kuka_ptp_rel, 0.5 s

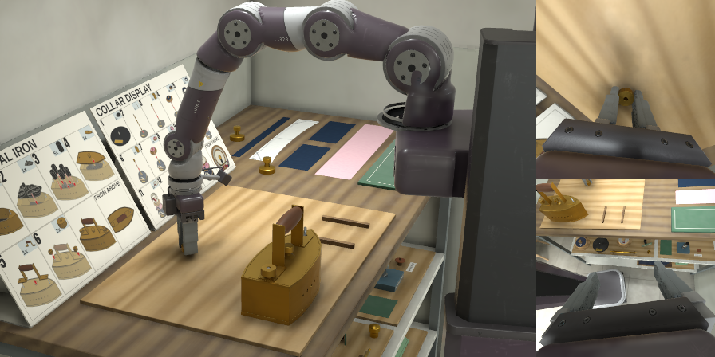R joints 9 27 20 122 69 46 16, 352 -81 263, -1 68 -73, 100 1 -1, 94. L joints 77 75 7 75 0 23 42, 161 628 28, 0 -1 -100, -87 -49 1, 26. Torso joints 839. Base. Camera -1384 240 818, 92 13 -37, 14 -99 1

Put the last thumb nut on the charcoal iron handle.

L: PTP_REL {A1 -0.24, A2 -18.40, A3 7.43, A4 21.99, A5 1.09, A6 -11.07, A7 11.39}
L: GRIP(17.0)
